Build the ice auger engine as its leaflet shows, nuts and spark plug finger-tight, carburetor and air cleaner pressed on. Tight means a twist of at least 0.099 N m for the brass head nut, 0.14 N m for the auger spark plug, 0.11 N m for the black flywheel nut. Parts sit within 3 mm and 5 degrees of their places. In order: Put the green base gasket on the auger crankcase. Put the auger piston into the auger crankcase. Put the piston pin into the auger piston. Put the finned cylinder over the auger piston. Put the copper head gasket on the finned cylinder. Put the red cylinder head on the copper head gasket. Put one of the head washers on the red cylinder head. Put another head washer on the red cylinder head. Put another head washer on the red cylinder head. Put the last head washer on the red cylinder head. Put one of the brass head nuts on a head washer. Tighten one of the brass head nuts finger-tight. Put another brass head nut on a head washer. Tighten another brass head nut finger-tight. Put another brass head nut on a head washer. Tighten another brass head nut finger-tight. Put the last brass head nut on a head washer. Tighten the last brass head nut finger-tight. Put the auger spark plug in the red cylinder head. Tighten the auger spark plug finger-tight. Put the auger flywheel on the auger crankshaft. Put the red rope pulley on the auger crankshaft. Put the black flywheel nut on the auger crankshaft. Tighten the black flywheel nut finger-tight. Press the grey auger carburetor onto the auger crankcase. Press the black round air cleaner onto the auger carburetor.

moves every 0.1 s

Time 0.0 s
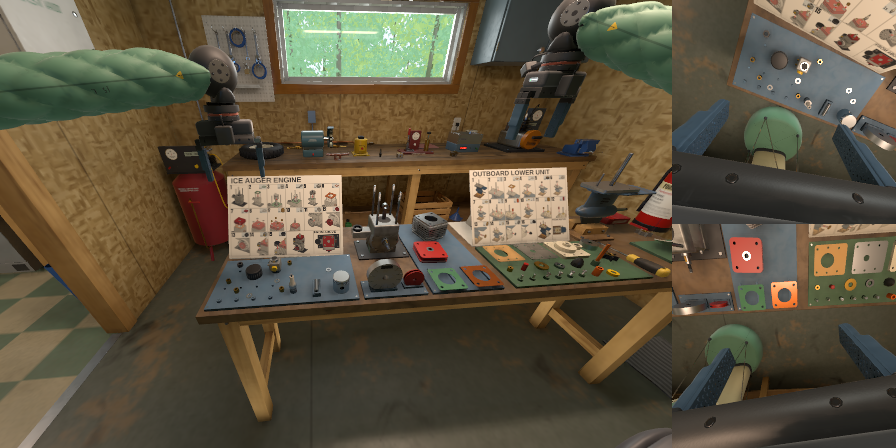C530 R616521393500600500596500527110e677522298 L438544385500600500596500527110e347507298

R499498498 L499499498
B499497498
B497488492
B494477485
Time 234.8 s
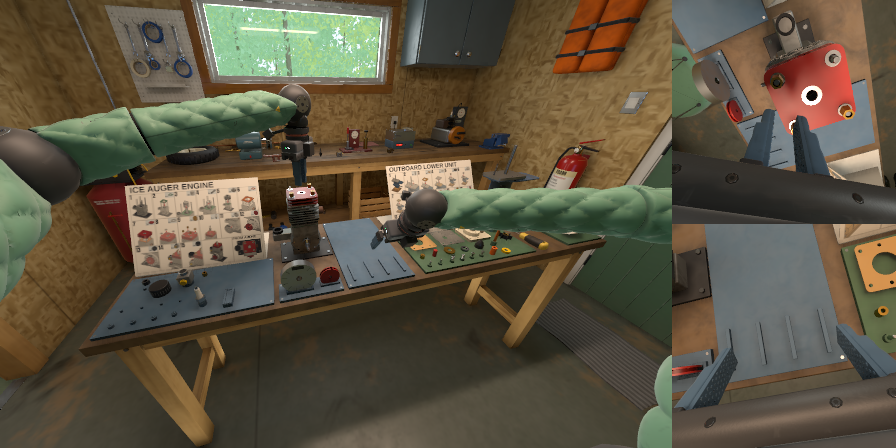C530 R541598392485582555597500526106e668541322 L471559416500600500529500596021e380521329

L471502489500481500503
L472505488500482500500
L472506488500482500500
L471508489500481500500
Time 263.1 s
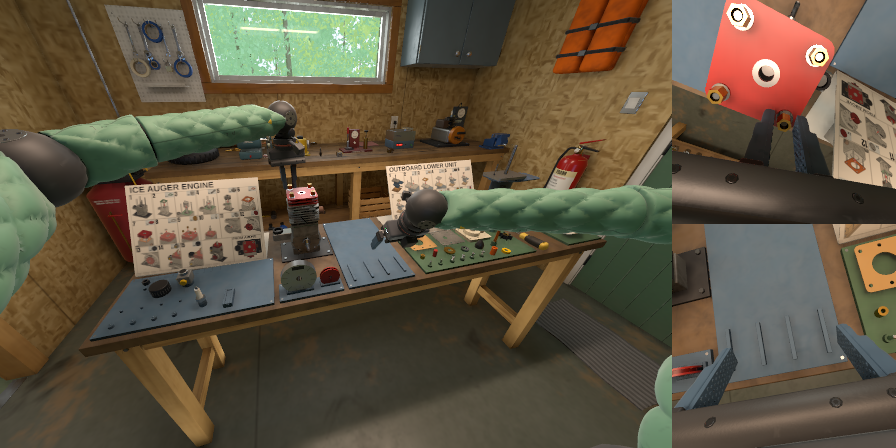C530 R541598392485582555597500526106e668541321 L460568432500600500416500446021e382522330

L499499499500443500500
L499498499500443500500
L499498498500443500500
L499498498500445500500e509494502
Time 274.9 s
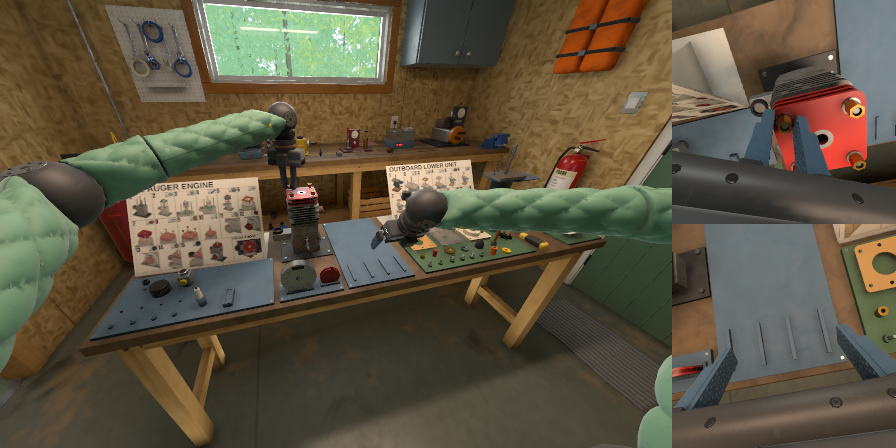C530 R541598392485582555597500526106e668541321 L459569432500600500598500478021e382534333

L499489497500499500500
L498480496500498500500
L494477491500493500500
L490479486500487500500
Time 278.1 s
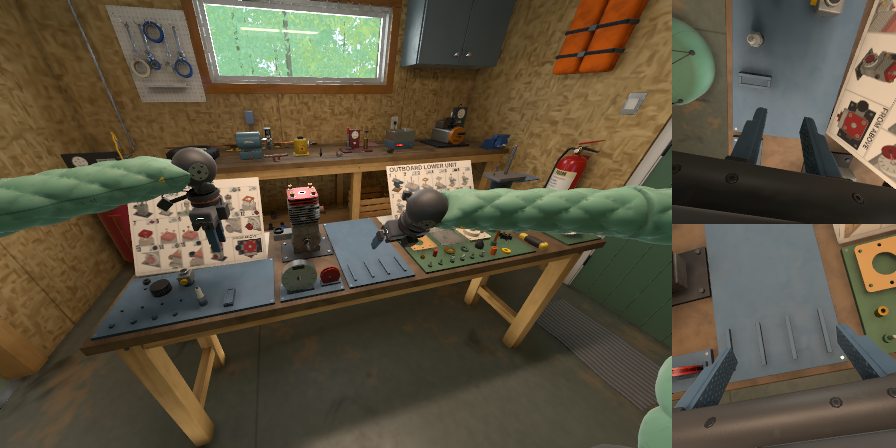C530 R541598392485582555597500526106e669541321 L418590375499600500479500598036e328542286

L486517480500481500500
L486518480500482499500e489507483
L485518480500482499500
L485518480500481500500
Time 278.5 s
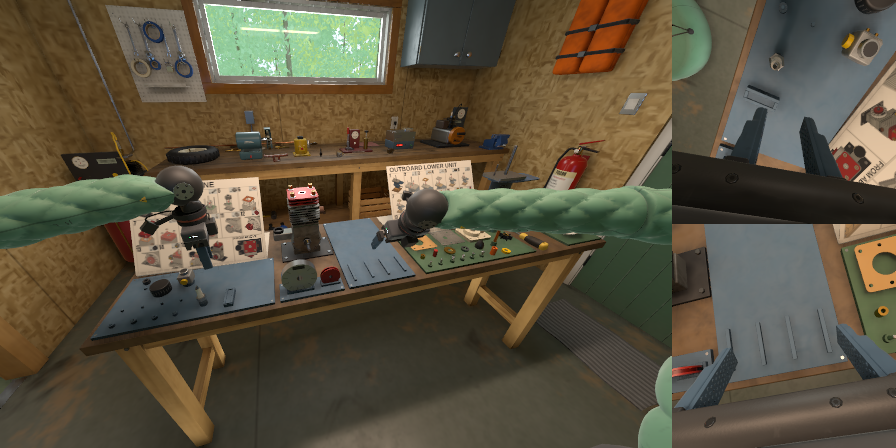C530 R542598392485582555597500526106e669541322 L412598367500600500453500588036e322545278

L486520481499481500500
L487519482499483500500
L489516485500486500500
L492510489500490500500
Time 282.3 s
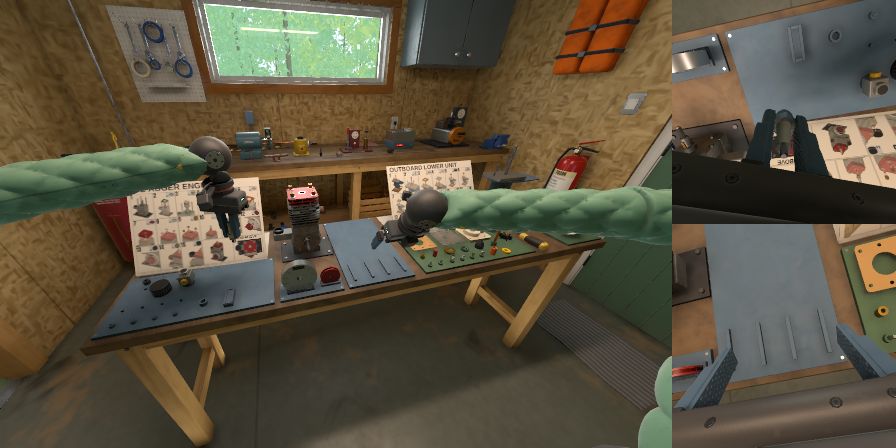C530 R541598392485582555597500526106e669541321 L428583382500600499401500512020e335536295

L521475522501482500500
L522476522501481500500e526486526
L522477521500482500500e527485525
L522476522500481500500e528486525
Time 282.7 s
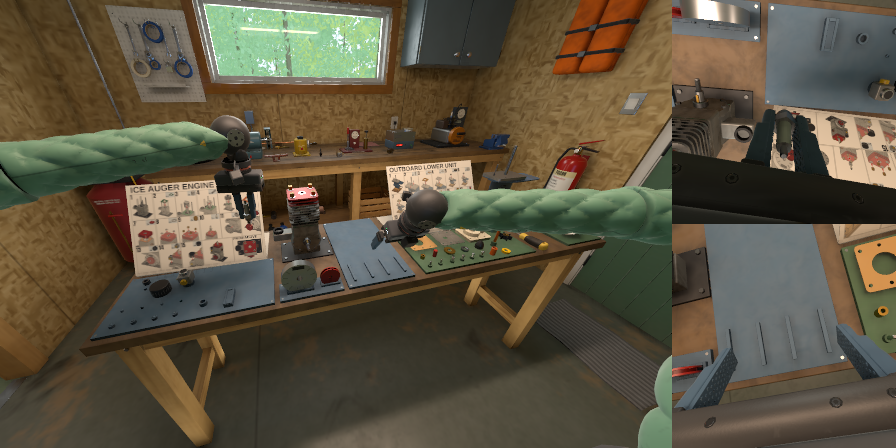C530 R541598392485582555597500526106e668541321 L438574392500600499401500485020e344529304

L521479522501482500500e527489523
L522479522501481500500e529488523
L521480521500481500500
L521480522500481500500
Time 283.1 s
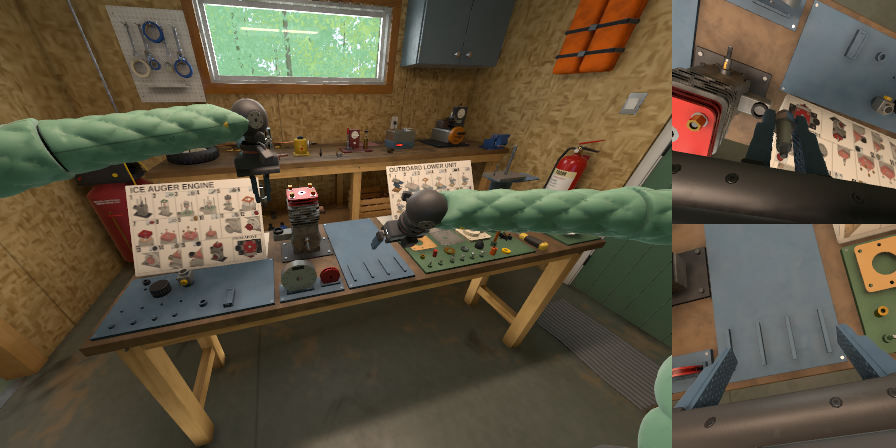C530 R541599392485582555597500526106e668541321 L447565402500600499409499458020e355523313

L521482521501482500500
L522484521501482500500
L522485521501482500500
L521486521500481500500
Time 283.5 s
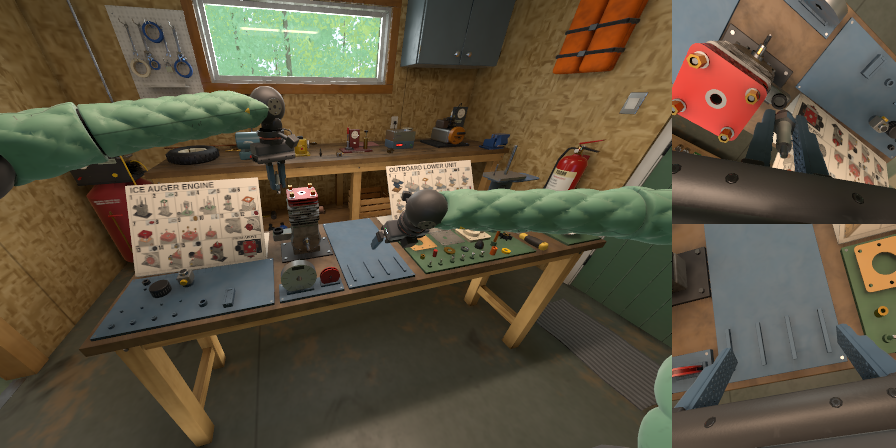C530 R541599392485582555597500526106e668541321 L457559411500600500424500435020e367518320

L521488521500481500500
L521491522501482500500
L521495521501482500500
L520503520501483500500
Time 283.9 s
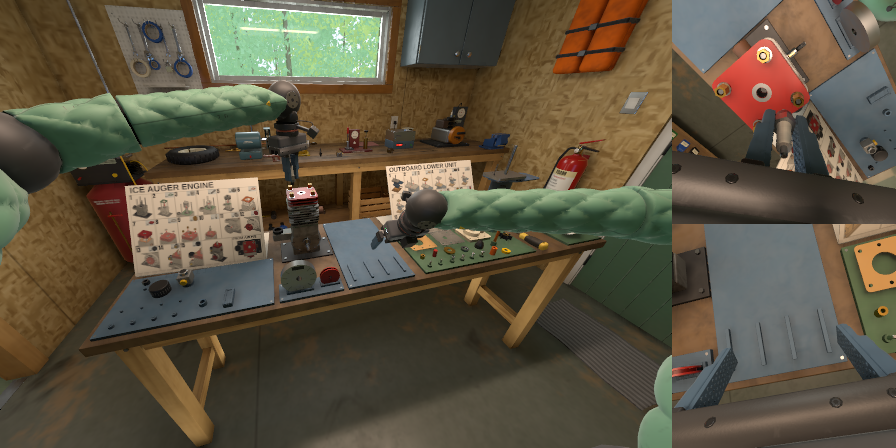C530 R541599392485582555597500526106e668541321 L466557421500600499445499416020e379515327

L517511517501485500500
L510514510500490500500
L504512504500495500500
L501506500
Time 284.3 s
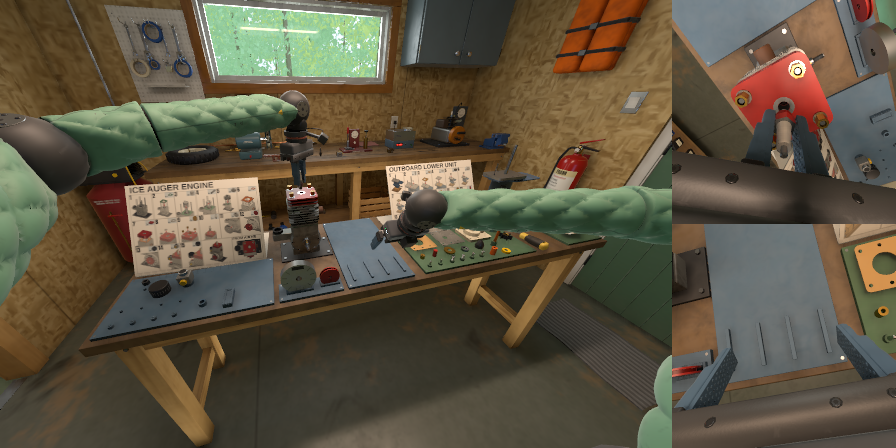C530 R541599392485582555597500526106e668541321 L470563425500600499456499410020e386517330

hold
hold
hold
L499503499
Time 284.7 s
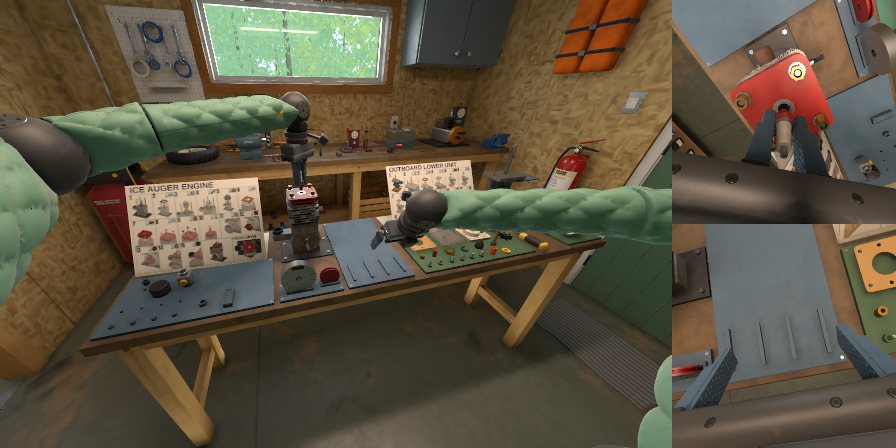C530 R541598392485582555597500526106e668541321 L470563425500600500456500410020e386518331

L499506499500500499500
L499507498
L499505498
L499504498
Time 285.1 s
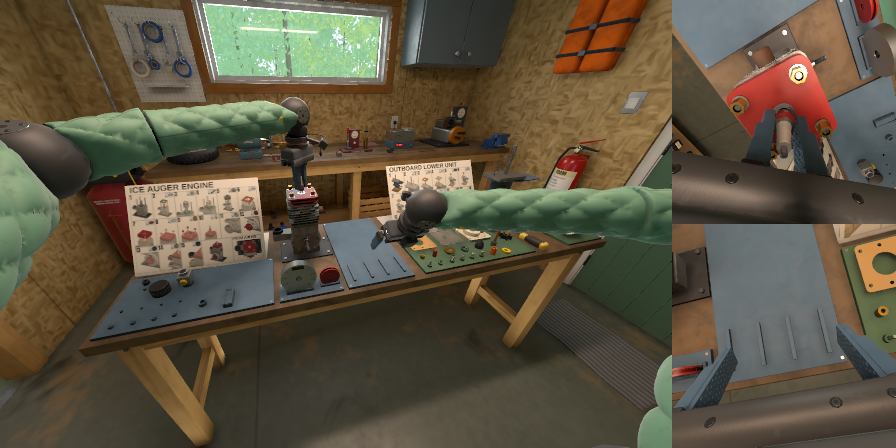C530 R541599392485582555597500526106e668541321 L470566425500600500456500410020e385519331

L500503498501504500500
L500502499501523500500
L499500499500544500500
L499499498500554500500
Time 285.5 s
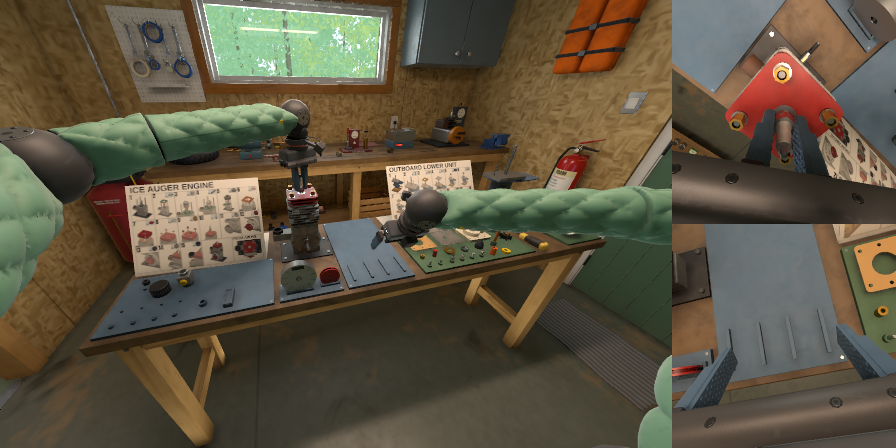C530 R541598392485582555597500526106e668541321 L470567425500600500422500437020e385522331

L499499499500557500500
L499499499500556500500e507511506
L499499499500557500500
L499499499500557500500
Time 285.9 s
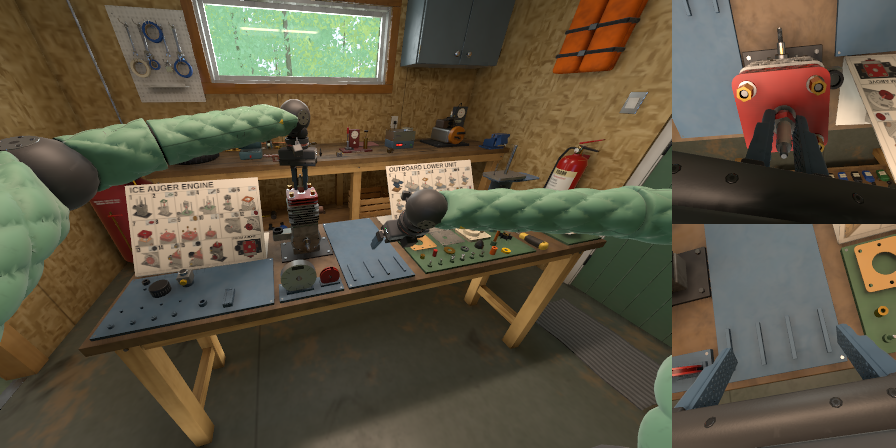C530 R541598392485582555597500526106e668541321 L470567425500600500401500516020e384525332

L499499499500556500500
L499499499500556500500
L499499499500555500500
L499499499500556500500
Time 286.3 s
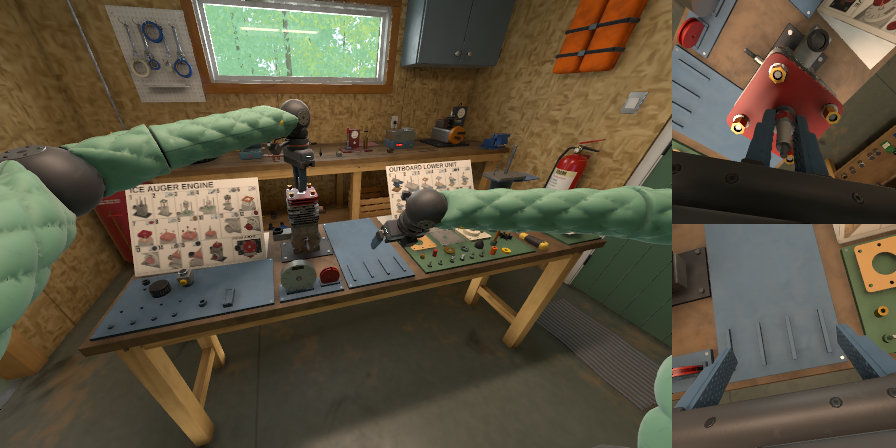C530 R541598392485582555597500526106e668541321 L470567425500600500445500584020e384528333

L499499499500558500500
L499499499500557500500
L499499499500555500500
L499499499500556500500e507508505
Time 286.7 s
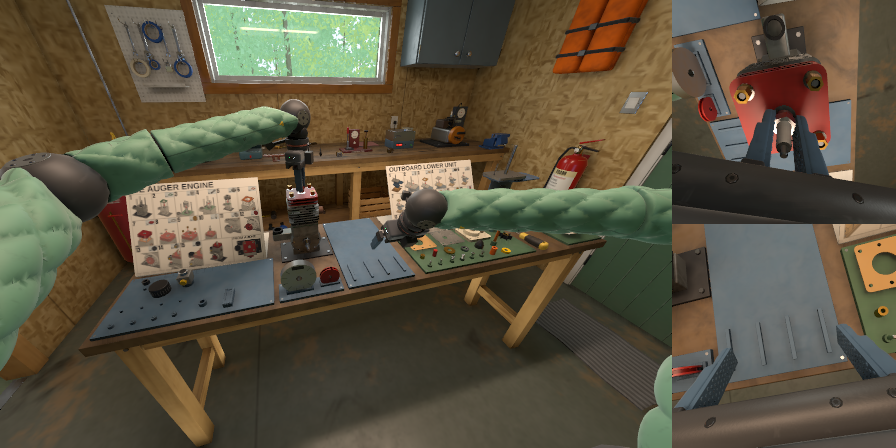C530 R541598392485582555597500526106e668541321 L470567426500600500515500599020e384531334

L499499499500557500500
L499499499500556500500
L499499499500556500500
L499499499500556500500
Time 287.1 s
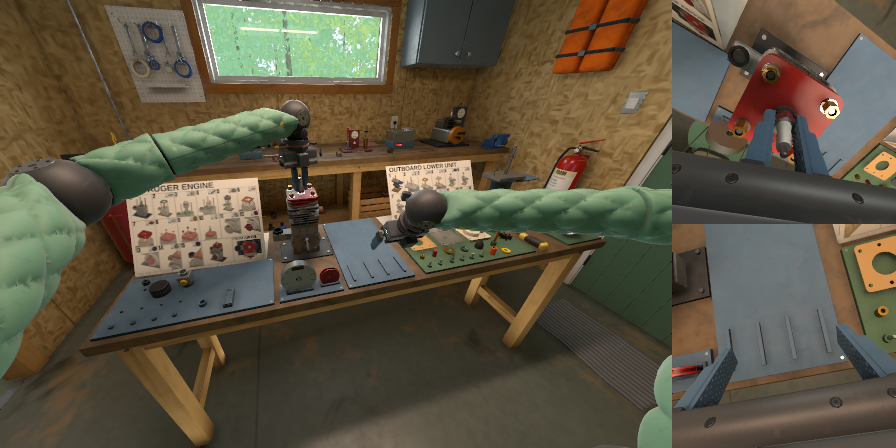C530 R541599392485582555597500526106e668541322 L470568426500600500589500546020e384534334

L500499499500555500500
L500499499500548500500
L500499499500537500500
L499499499500520500500
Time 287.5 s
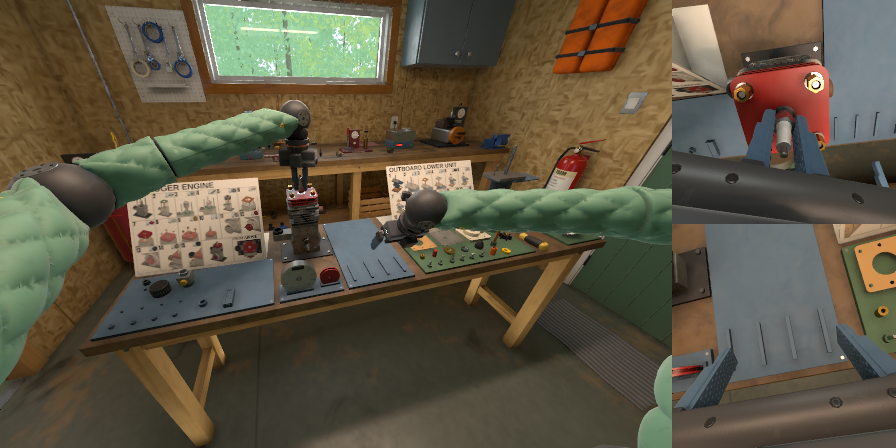C530 R541599392485582555597500526106e668541322 L470568426500600500599500485020e384535334

hold
L499499499500501500500
hold
hold
L499500499500499500511
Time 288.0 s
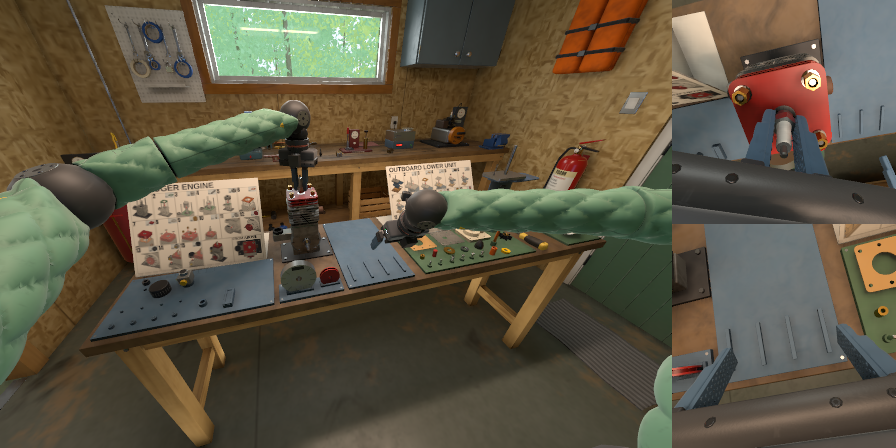C530 R541599392485582555597500526106e668541322 L470568426500600500598500482020e384536334

hold
hold
hold
L500497498500496500500e507495502
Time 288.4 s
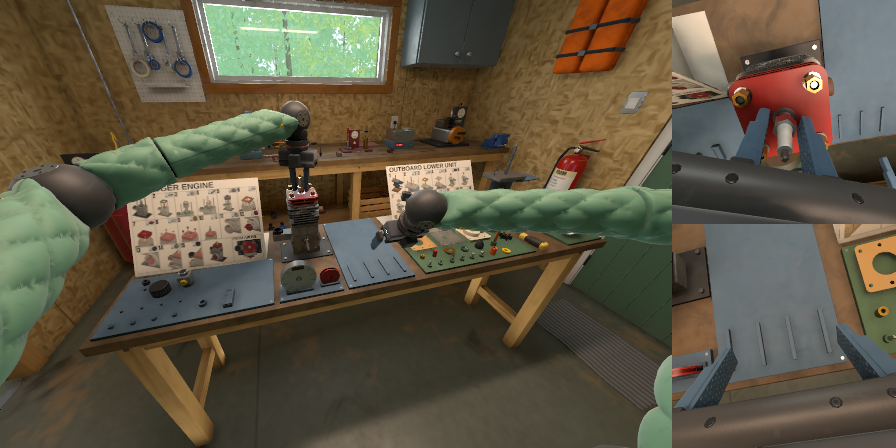C530 R541599392485582555597500526106e668541321 L470568426500600500598500483031e384536334

L500497498500477500500e507480499
L500497498500456500500
L499497498500446500500
L499499498500443500500
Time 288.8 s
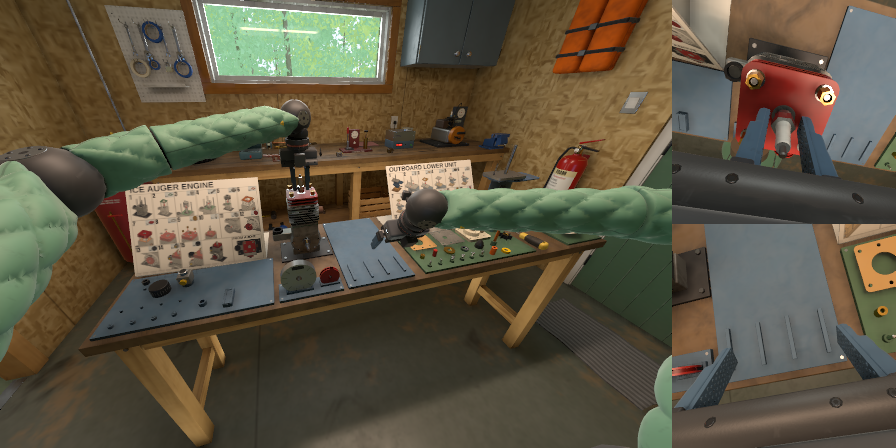C530 R541598392485582555597500526106e668541321 L470567426499600500594501535031e384529333

L499499499500443500500e507495502
L499499499501444500500
L499498498501443500500
L499498498500443500500
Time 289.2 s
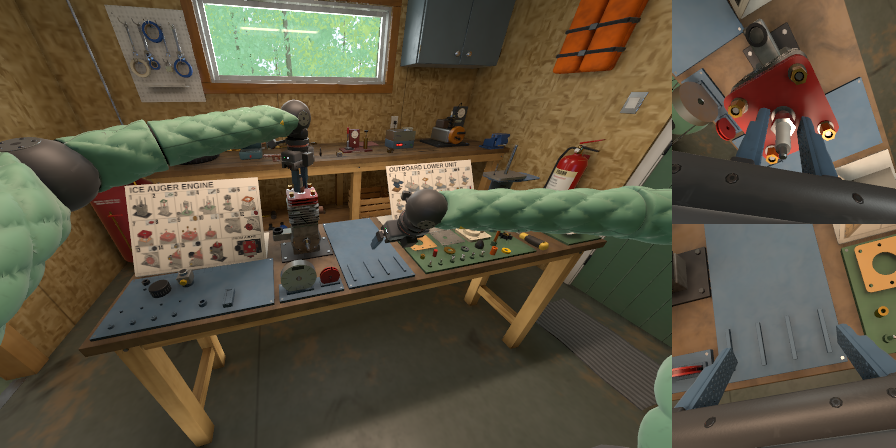C530 R541598392485582555597500526106e668541321 L470568425499600500536500593031e384525332

L499498499500444500500
L500498499500445500500
L500498498500443500500e507494501
L499499498500443500500
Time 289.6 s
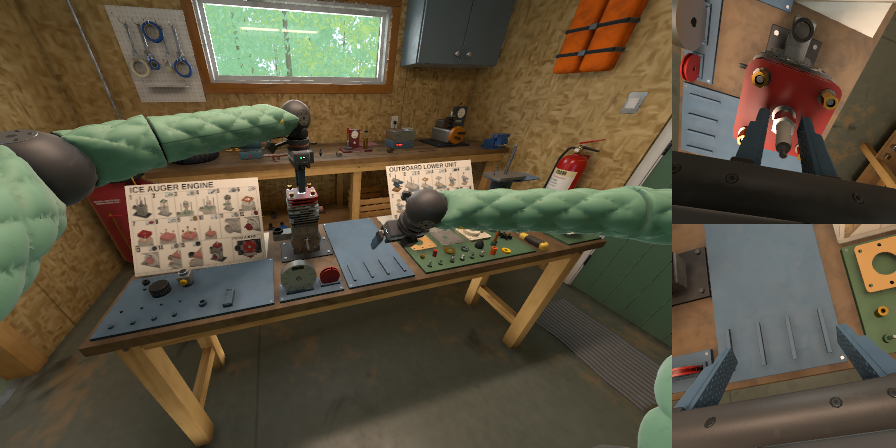C530 R541598392485582555597500526106e668541321 L470568425500600499456501590031e385522331

L499498498501443500500
L499498499501443500500
L500498499500443500500
L500499499500443500500e510493502
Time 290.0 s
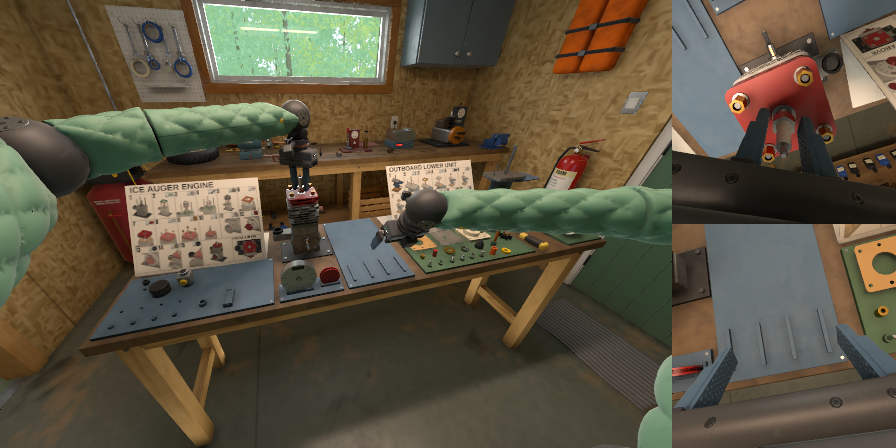C530 R541598392485582555597500526106e668541321 L470568426500600500407500536031e385518330

L499498498500444500500
L499497498500444500500
L499498498500444500500
L499499499500444500500e510491501
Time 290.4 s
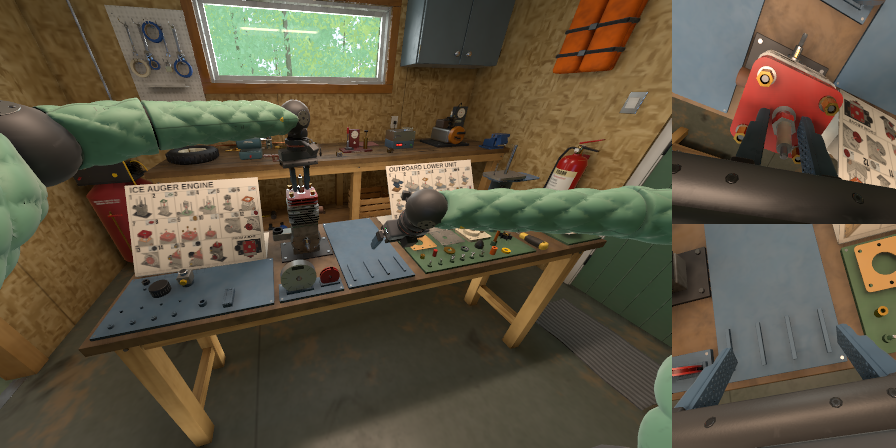C530 R541598392485582555597500526106e668541321 L470568425500600500411500455031e386513329

L500498499500444500500
L500498498500444500500
L499498499500443500500
L499498499500445500500
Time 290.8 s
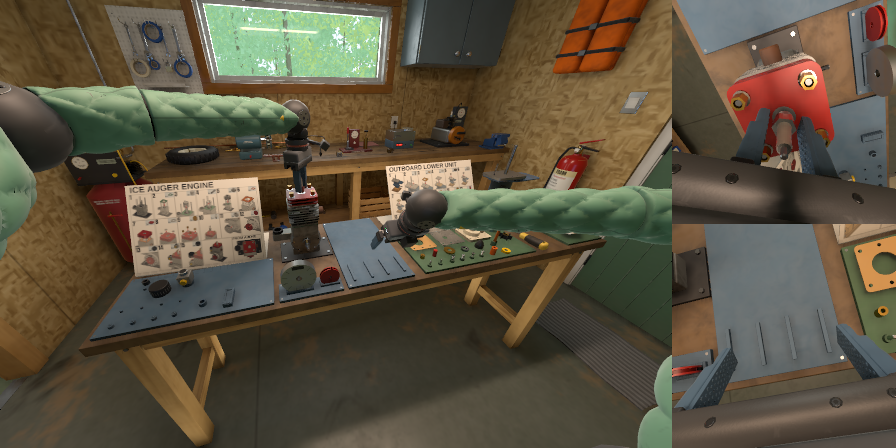C530 R541598392485582555597500526106e668541321 L470568426500600500483500401031e388507327

L499498499500455500500
L499498498500467500500
L499499498500482500500
L499498499500493500500
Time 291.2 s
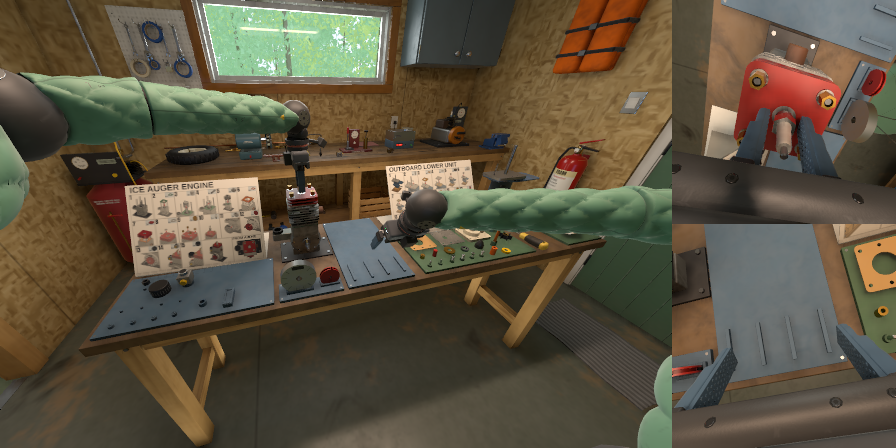C530 R541598392485582555597500526106e668541321 L470568425500600500532500405031e390503326

hold
L499499498500500500479
hold
hold
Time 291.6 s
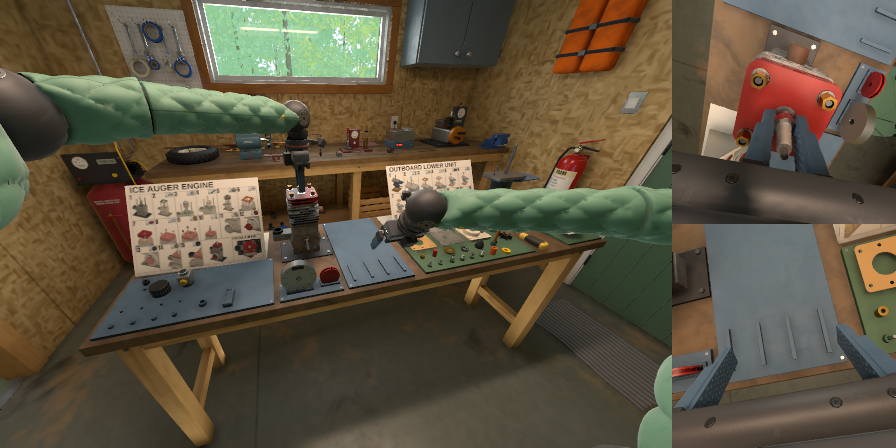C530 R541598392485582555597500526106e668541321 L470568425500600500535500406020e390503326

L499498499
L499498499500504500500
L499498499501524500500
L499498499501544500500
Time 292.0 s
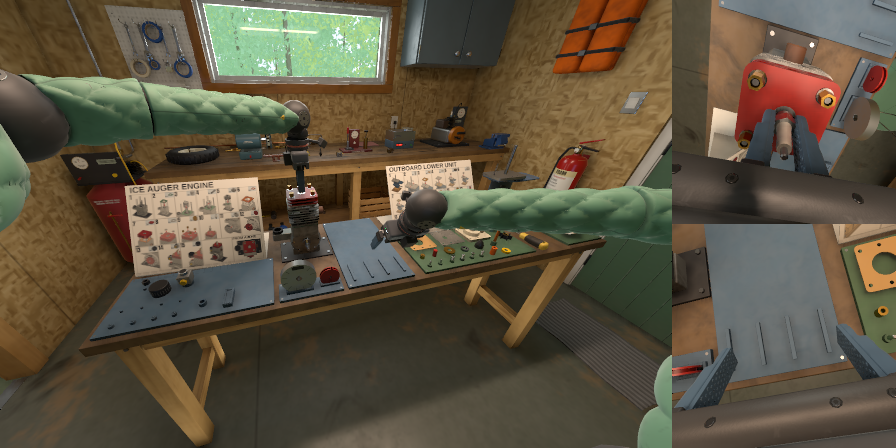C530 R541598392485582555597500526106e668541321 L470568426500600500521500402020e389504327

L499498499500554500500
L499498499501556500500e502517508
L499498499501556499500
L499498499500557500500
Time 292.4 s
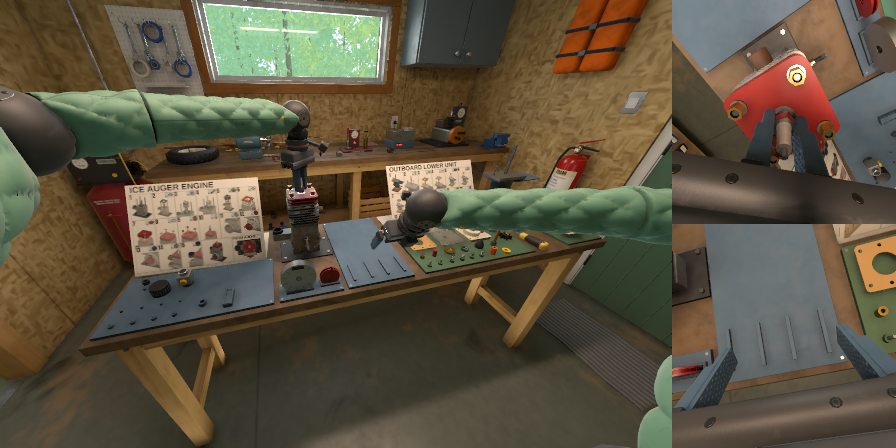C530 R541598392485582555597500526106e668541321 L470568425500600500443500418020e387510328

L499498499500557500500
L500498499500557499500
L499498499500557499500
L499498499500556499500e504515507
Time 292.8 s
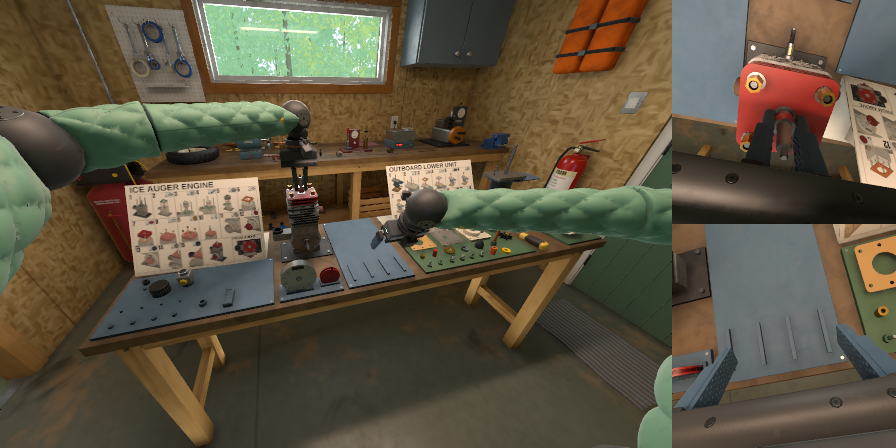C530 R541598392485582555597500526106e668541321 L470568425500600500401500487020e386516330

L499498499500557499500
L499498499500557499500
L499498499500556499500
L500498499500557499500
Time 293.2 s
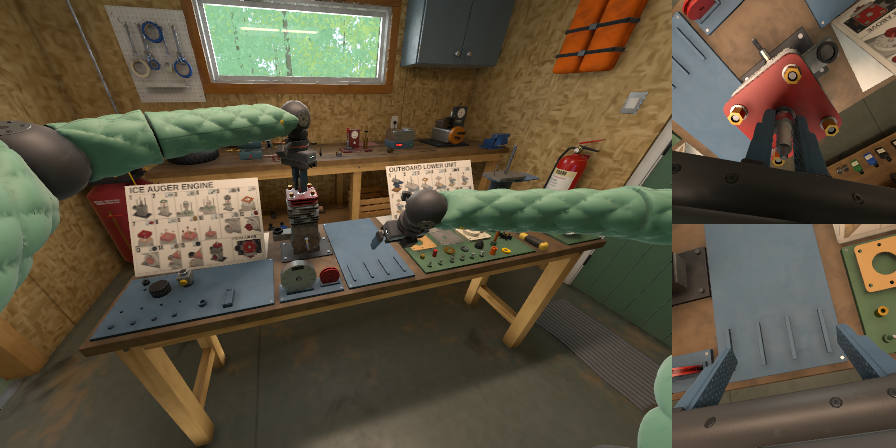C530 R541599392485582555597500526106e668541321 L470568425499600500425500566020e385520331

L500498499500556499500
L500498499500557499500
L499498499500556500500e507511506
L499498499500557500500
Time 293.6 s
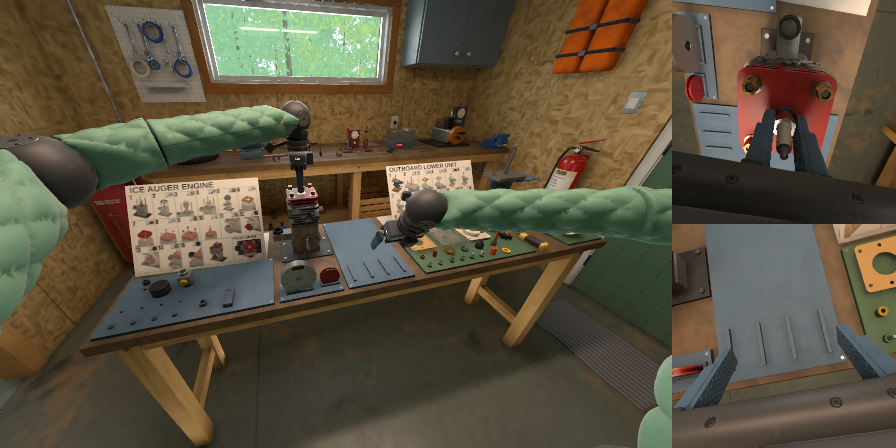C530 R541599392485582555597500526106e668541321 L470568425499600500487500599020e384524332

L499498499500557500500
L499498499500558500500
L499498499500557500500
L500498499500556500500
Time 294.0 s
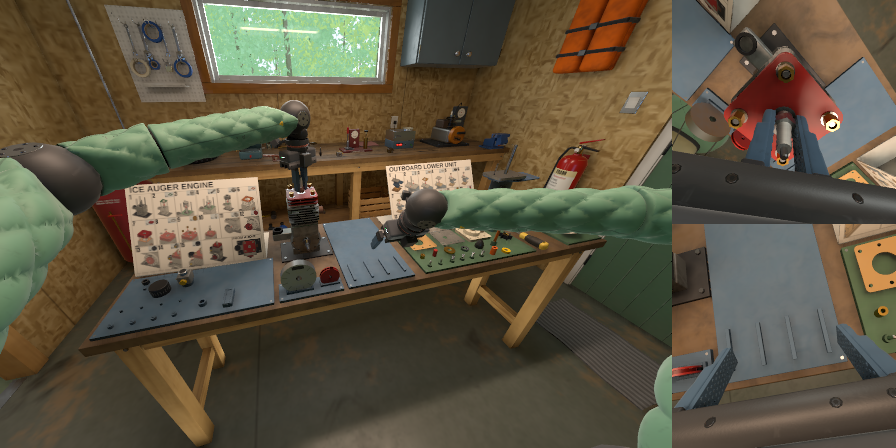C530 R541598392485582555597500526106e668541321 L470568425500600500573500568020e384528332

L499498499500556500500e507507505
L499498499500555500500
L499498498500545500500
L499498498500533500500
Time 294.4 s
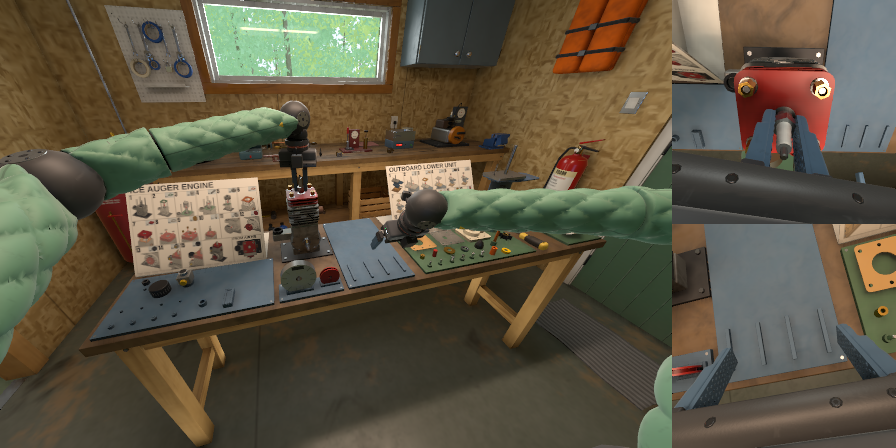C530 R541599392485582555597500526106e668541321 L470568426500600500600500499020e384530333

L499498498500518500500
L499498498500506500500
hold
hold
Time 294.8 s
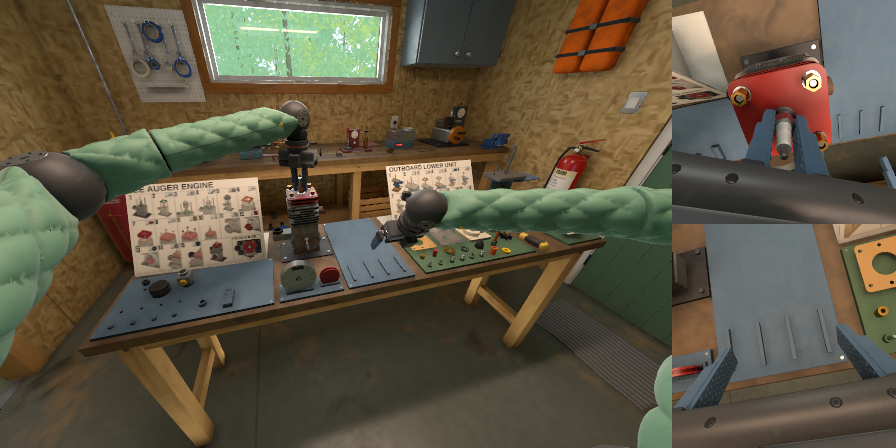C530 R541598392485582555597500526106e668541321 L470568425500600500598500482020e384531333

L499498499500500500511
hold
hold
hold
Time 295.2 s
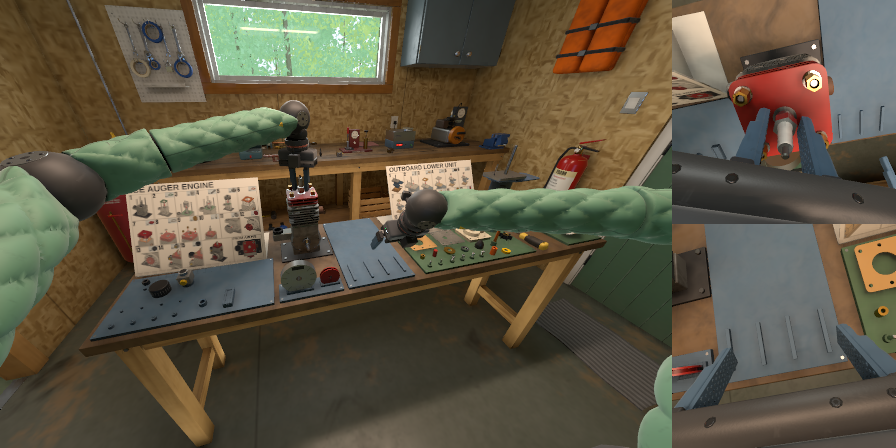C530 R541598392485582555597500526106e668541321 L470568426500600500598500482031e384531333

L500499498500487500500
L500499498500465500500
L500498498500449500500
L499498498500443500500
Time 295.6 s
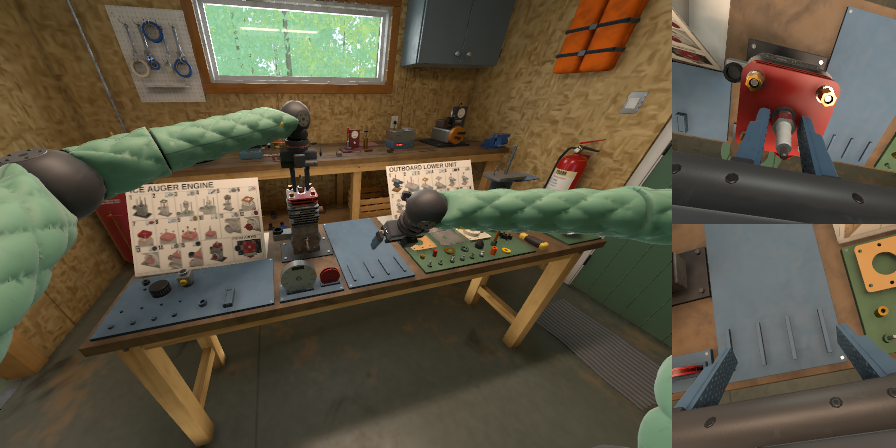C530 R541599392485582555597500526106e668541321 L470568425500600500593500536031e384530333

L499498498500443500500e508496503
L499498499500444500500
L499498499500443500500
L500498499500445500500
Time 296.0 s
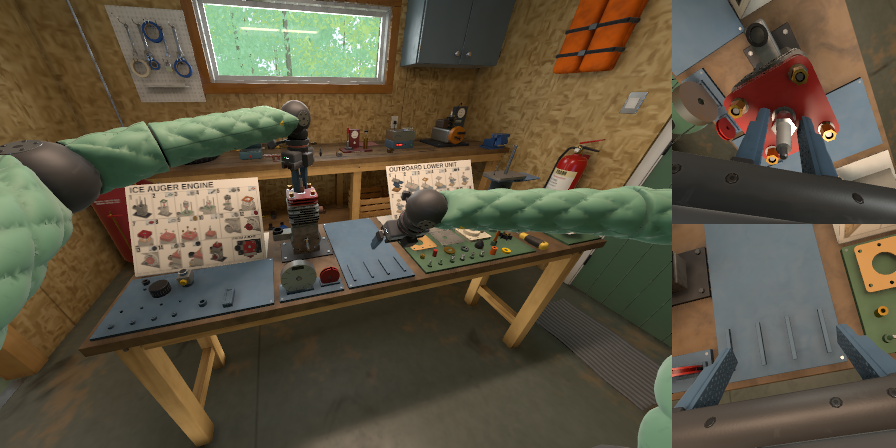C530 R541598392485582555597500526106e668541321 L470568425499600500536501593031e384526332

L500498498500444500500e508494502
L499498498500444500500
L499498498500443500500
L499499499500443500500
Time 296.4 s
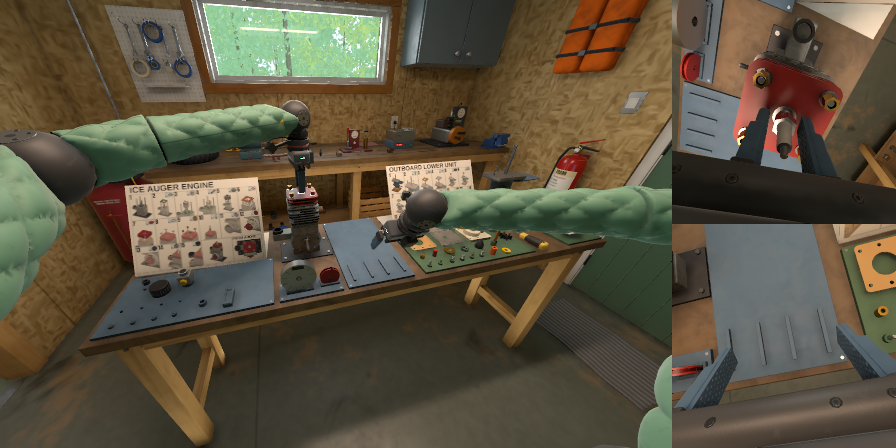C530 R541598392485582555597500526106e668541321 L470568425500600499455501590031e385523332

L499499499501444500500
L500498499501443500500
L499498498500444500500e508492501
L499497498500443500500
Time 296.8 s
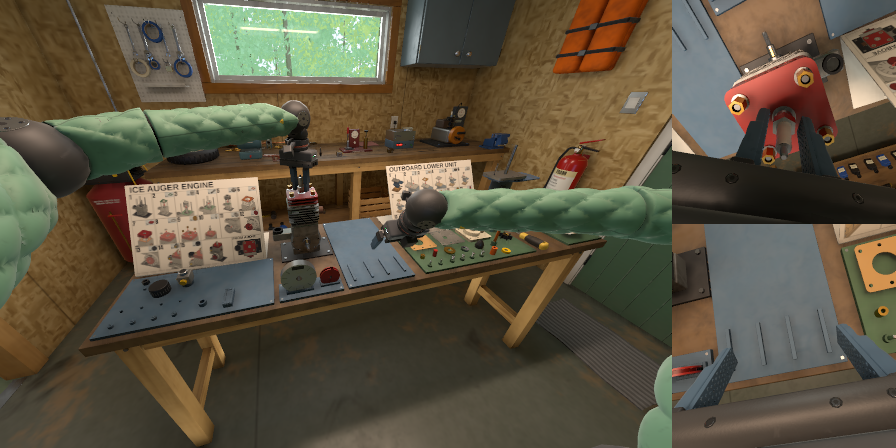C530 R541598392485582555597500526106e668541321 L470568425500600500403500526031e385519330

L499498498500443500500
L500498499500444500500
L500499499500444500500
L500498499500443500500
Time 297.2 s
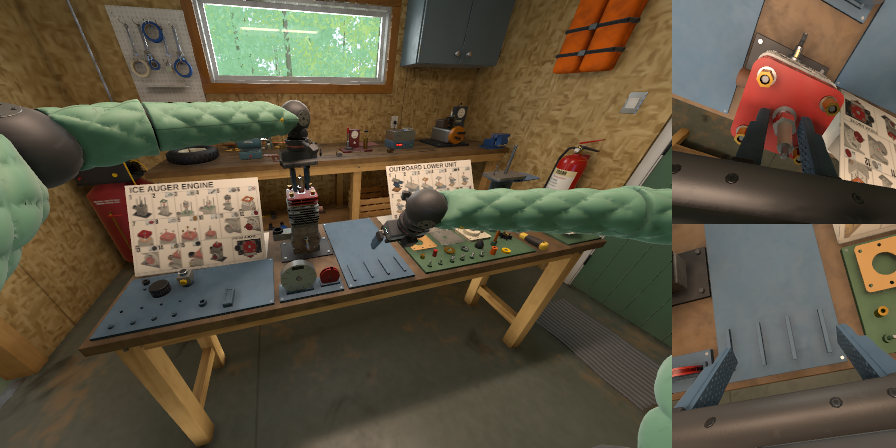C530 R541598392485582555597500526106e668541321 L470568425500600500416500446031e386514329

L499498499500443500500e510490501
L499497498500444500500
L499498498500444500500
L499499499500443500500
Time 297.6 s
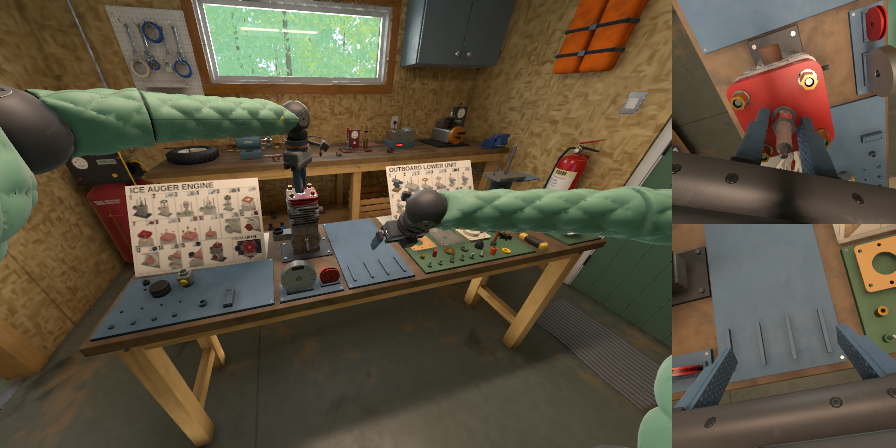C530 R541599392485582555597500526106e668541321 L470568426500600500483500401031e388508328

L499499499500450500500
L499498499500460500500
L499498498500474500500
hold
